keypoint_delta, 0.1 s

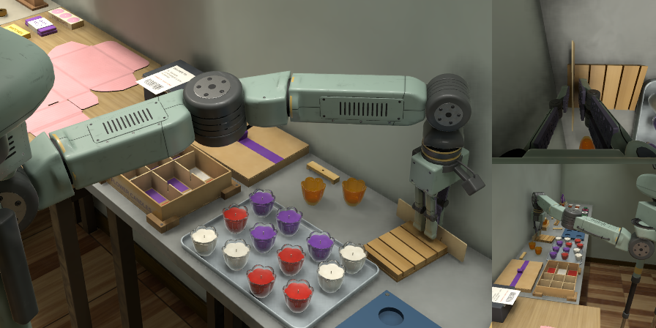R 325 831 1010, 5 100 4, -81 6 -59, 16. Base. Camera 877, 0 58 82, 100 0 0

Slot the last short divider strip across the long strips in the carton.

R500500500487501491512499510 B500500500
